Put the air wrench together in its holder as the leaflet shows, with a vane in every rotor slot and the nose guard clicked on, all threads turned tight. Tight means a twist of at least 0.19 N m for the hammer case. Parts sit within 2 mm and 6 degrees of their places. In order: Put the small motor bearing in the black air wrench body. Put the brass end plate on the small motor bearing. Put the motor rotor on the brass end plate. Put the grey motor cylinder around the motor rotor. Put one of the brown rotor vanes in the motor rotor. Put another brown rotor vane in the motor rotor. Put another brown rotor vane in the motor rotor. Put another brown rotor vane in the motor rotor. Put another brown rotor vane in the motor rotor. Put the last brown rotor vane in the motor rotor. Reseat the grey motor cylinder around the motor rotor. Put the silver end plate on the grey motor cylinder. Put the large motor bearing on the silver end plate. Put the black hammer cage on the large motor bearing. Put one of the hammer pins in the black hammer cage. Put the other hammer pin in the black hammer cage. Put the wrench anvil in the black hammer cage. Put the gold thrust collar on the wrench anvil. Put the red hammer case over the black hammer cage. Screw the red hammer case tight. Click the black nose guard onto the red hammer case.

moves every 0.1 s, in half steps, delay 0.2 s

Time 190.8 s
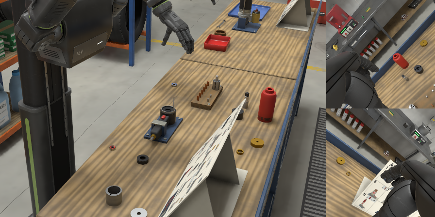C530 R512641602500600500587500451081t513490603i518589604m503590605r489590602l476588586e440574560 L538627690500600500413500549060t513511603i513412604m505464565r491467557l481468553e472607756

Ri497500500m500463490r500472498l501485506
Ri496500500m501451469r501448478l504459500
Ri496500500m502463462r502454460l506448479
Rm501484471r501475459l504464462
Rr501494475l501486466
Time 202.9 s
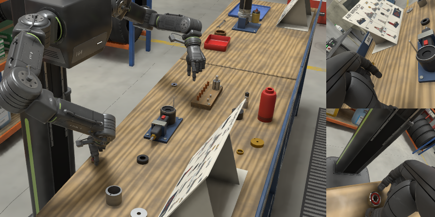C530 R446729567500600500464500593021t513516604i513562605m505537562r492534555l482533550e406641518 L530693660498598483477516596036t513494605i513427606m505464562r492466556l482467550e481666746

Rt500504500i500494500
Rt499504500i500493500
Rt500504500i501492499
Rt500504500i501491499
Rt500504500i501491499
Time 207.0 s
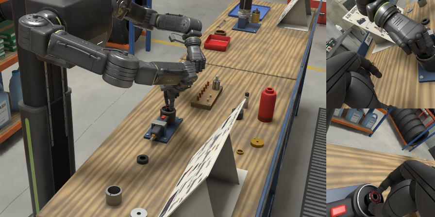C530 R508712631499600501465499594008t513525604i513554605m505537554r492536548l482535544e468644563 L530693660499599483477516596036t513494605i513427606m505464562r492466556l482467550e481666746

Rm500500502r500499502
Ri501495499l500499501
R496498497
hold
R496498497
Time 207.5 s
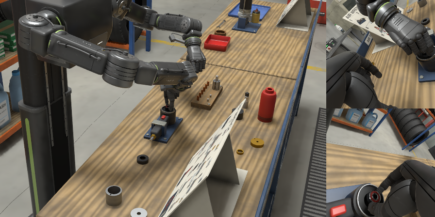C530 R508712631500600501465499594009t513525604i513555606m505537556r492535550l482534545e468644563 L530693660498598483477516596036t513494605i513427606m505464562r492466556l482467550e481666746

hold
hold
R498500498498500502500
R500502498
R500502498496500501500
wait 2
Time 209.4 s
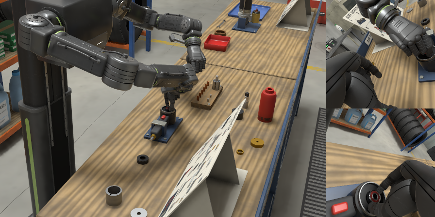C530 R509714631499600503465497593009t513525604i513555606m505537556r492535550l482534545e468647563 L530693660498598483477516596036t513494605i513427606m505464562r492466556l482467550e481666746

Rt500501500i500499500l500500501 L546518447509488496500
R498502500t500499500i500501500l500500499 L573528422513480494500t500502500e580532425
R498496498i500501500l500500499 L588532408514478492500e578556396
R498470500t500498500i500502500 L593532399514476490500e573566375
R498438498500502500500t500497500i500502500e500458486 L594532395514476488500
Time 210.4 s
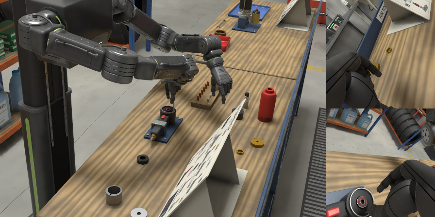C530 R509700628500600504473496596014t513522604i513559605m505536558r492535552l481533546e466636555 L559705631508600499455504589040t513497605i513425606m505464562r492466556l482467550e505679708

R506468444506548499500m500500502 L594536397515476484500
R504474444506548501500l501500501 L594534397513474484500
R504478444506548501500e458474450 L591536400513476484500
R504478444508548501500e457472454 L572540415511480486500
R504478444508546501500l500500501 L552544438508486487500
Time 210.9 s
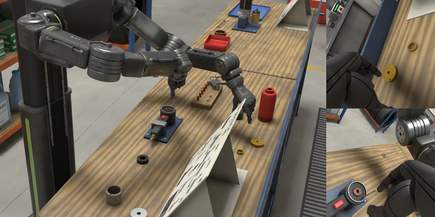C530 R511692618502600508503492600015t513520604i513559605m505536562r492534555l482533550e458631544 L577712612514599510442500582040t513497605i513425606m505464562r492466556l482467550e511677684

R504478446508546501500 L529532465
R504480446508546501500
R506480446508548501500
R506480446508548501500
R506478446508548503500e465458480
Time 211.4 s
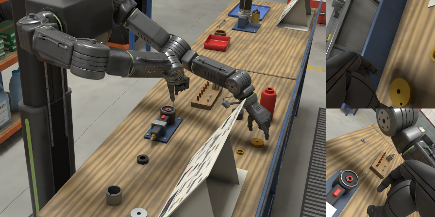C530 R512688606504599512536487592015t513520604i513559605m505536562r492534555l482533550e449625535 L589720600518597517434499576040t513497605i513425606m505464562r492466556l482467550e512669662

R505480450508544503500e472458487
R502486464506530503500e481468493
Re491486496
R499496496500506500500
hold
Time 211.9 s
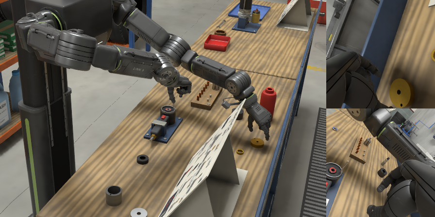C530 R514684595507598516565483574015t513520604i513559605m505536562r492534555l482533550e441616530 L589720599519597517434500575040t513497605i513425606m505464562r492466556l482467550e512669662

hold
R498498502 L496498501
L496510501
L495530503500500498500
L495544505
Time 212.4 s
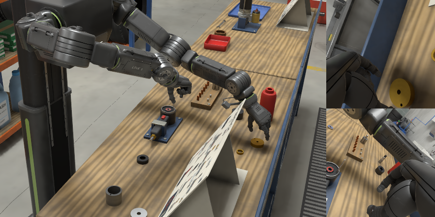C530 R514684595507598516566483573015t513520604i513559605m505536562r492534555l482533550e441615531 L589720600519597517434500575040t513497605i513425606m505464562r492466556l482467550e512669662

L495546505
L495534503
L495518503
hold
L497500504
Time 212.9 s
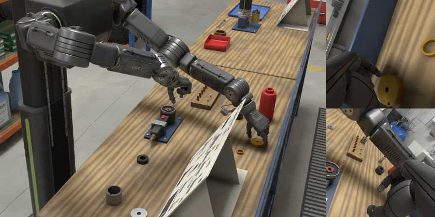C530 R514684595507598516566484573015t513520604i513559605m505536562r492534555l482533550e441615531 L589728600520596517434500575040t513497605i513425606m505464562r492466556l482467550e511670659

hold
hold
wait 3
L495496503
L495496505
hold
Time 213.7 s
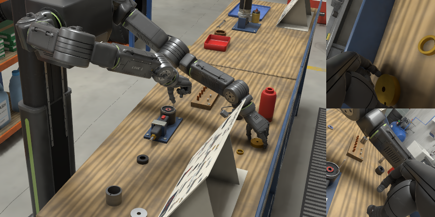C530 R514684595507598516566484573015t513520604i513559605m505536562r492534555l482533550e441615531 L589729600520596517434500575040t513497605i513425606m505464562r492466556l482467550e511670659

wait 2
Lt500498500i500501500
Lt500496500i500503500
L498498500
Lt500497500i500503500
Lt500497500i500503500
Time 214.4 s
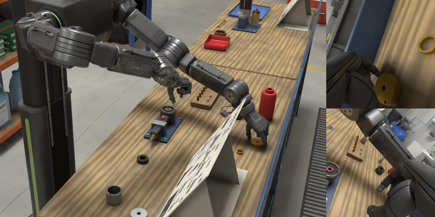C530 R514684595507598516566484573015t513520604i513559605m505536562r492534555l482533550e441615531 L589729600520596517434500575037t513495605i513426606m505464562r492466556l482467550e511670660

Lt500497500
Lt500497500i500503500
Lt500497500i500503500
Lt500496500i500504500
Li500504500
Li500502500
Lt501491499i501509499m500500498r500500498l500500498
Lt501484497i501516497m500500497l501500498
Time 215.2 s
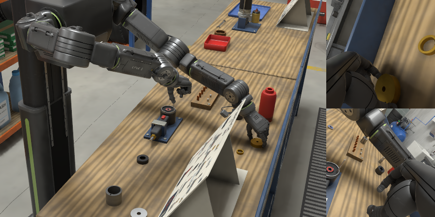C530 R514684595507598516566484573015t513520604i513559605m505536562r492534555l482533550e441615531 L589729600520596517434500575028t513489605i513433606m505463561r492466555l482467549e511670659

Lt501482497i501517497r500500497
L493494503t501480496i502519496m501500497l501499498
L487480506500508502500r500500498l501500498
L476466510499516504500m500500497r500500498l500500498
L463460516499528506500r500500498l500500498
L449462521498536510500
L443466524498542510500m500500498r500500498l500500498
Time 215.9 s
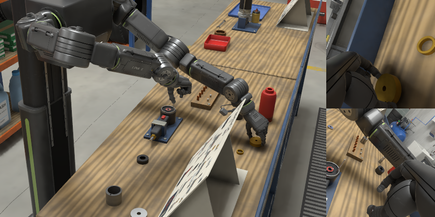C530 R514684595507598516566483573015t513520604i513559605m505536562r492534555l482533550e441615531 L587727600520597517437499578027t513488604i513433605m506463557r492466552l483467547e511672663

L441468526498546510500
L439470526498548510500
L439472524498548510500m500499498r500499498l500499499
L439470524498548510500
L441472524498546510500
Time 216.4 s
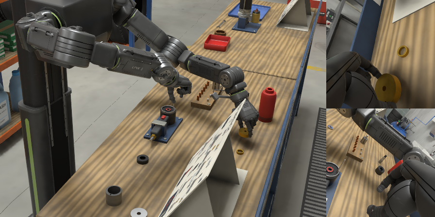C530 R514684595507598516566484573015t513520604i513559605m505536562r492534555l482533550e441615531 L577720605518598511462497592027t512488604i513433605m505463554r492466549l482467544e511677677

L441470524498546510500
L441472524499546508500
L441472524497548508500
L441470524497548506500e509486538
L441470524497548506500e515476541
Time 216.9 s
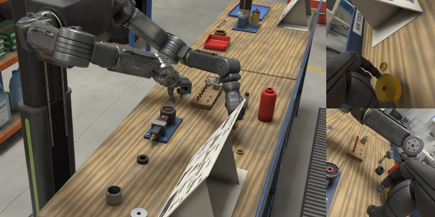C530 R514684595507598516566484573015t513520604i513559605m505536562r492534555l482533550e441615531 L563714610515599503498497600027t512488604i513433605m505462553r492465548l482466544e511678689

L441472524497548506500e517470542
L441472524497546506500e516468537
L441472524497546506500e516468535
L441470524495546505500e514468533
L441470524495548503500e515468529
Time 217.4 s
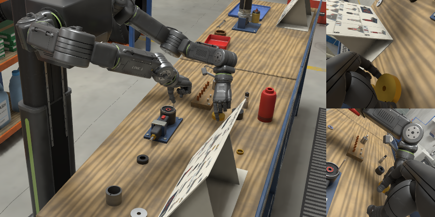C530 R514684595507598516566484573015t513520604i513559605m505536562r492534555l482533550e441615531 L551709615512599497531499595027t512488604i513433605m505462553r492465548l482466544e513672698

L441470524495548503500e513466527
L441472524496548501500e514466525
L441472524496546501500e512464523
L441472524494546501500e513466521
L441472524494546501500e511466518
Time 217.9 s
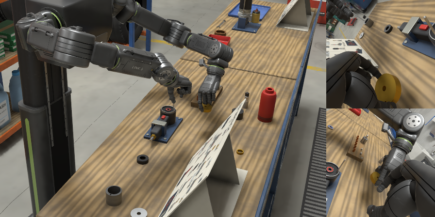C530 R514684595507599516566484573015t513520604i513559605m505536562r492534555l482533550e441615531 L541704619510599491559502581027t512488604i513433605m505462553r492465548l482466544e515667704

L441472524494548499500t502481497r500499499l500499499e511466516
L441472524494548499500e512464514
L441470522494546499500e510466514
L441470522494546497500e510466512
L441472522494546497500e510462510
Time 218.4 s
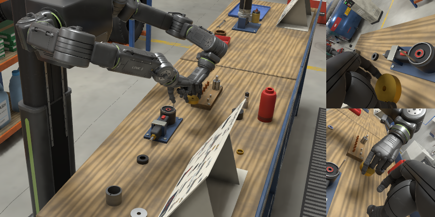C530 R514684595507599516566484573015t513520604i513559605m505536562r492534555l482533550e441615531 L527698624506598483584504554027t513488605i513434605m505462553r492464547l482465543e518658710

L441472524492546497500e508464510
L441472524492546497500e508464510
L441474524493546495500e507468507
L443482522493544495500e508470503
L454508516495536495500e506478501
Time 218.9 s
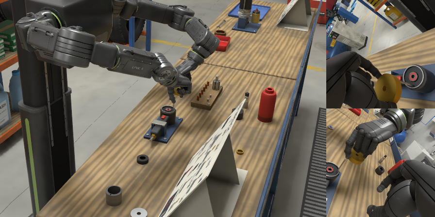C530 R514684595507599516566484573015t513520604i513559605m505536562r492534555l482533550e441615531 L517693628503597478596503527027t513488605i513434605m505462553r492464547l482465543e519652713

L468534510496524497500e504488499
L481536505e503496496
L491522503498506500500
L496506501
hold
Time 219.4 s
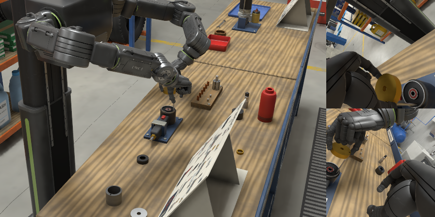C530 R514684595507599516566484573015t513520604i513559605m505536562r492534555l482533550e441615531 L508695632501596474600500504027t513488605i513434605m505462553r492464547l482465543e520648714

hold
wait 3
L498500498
hold
hold
L498498500
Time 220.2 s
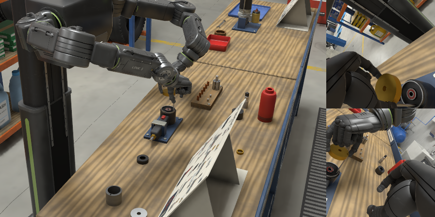C530 R514684595507599516566484573015t513520604i513559605m505536562r492534555l482533550e441615531 L508697631500596473600500503027t513488605i513434605m505462553r492464547l482465543e520648713

hold
hold
L497498495506500499500
L497500491513502498500e513490472
L497500491513502498500
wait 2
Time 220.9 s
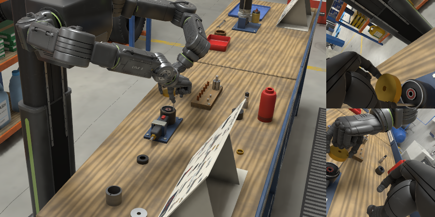C530 R514684595507599516566484573015t513520604i513559605m505536562r492534555l482533550e441615531 L508697631501597477600500502027t513488605i513434605m505462553r492464547l482465543e520648712

hold
hold
hold
hold
L496500499e503494496
L496504499e505486495
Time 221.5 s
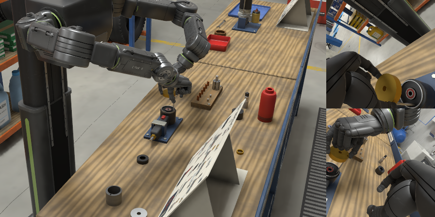C530 R514684595507599516566484573015t513520604i513559605m505536562r492534555l482533550e441615531 L508697630501598479600499502027t513488605i513434605m505462553r492464547l482465543e521647710

L496506499e505486495
L498508500e505486495
L498506502e503492494
Le503492496
L498500502
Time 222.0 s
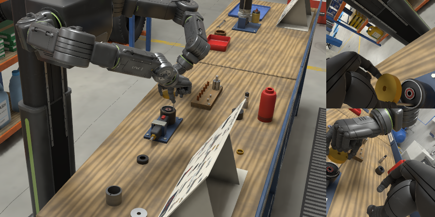C530 R514684595507599516566484573015t513520604i513559605m505536562r492534555l482533550e441615531 L508698630501598479600500502027t513488605i513434605m505462553r492464547l482465543e522645709

hold
hold
L498506500
L498516500e501502492
L498526500e504496489
L498532500
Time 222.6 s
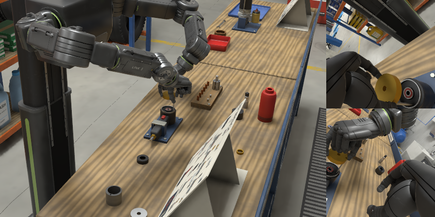C530 R514684595507599516566484573015t513520604i513559605m505536562r492534555l482533550e441615531 L508699630501598479600499502027t513488605i513434605m505462553r492464547l482465543e522644709

L498536500
L498536500
L498538502
L498536502
L498530502
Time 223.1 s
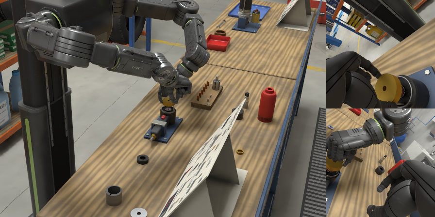C530 R514684595507599516566484573015t513520604i513559605m505536562r492534555l482533550e441615531 L508707630501598479600500502027t513488605i513434605m505462553r492464547l482465543e522645708

L496522499
hold
hold
L498500502
hold
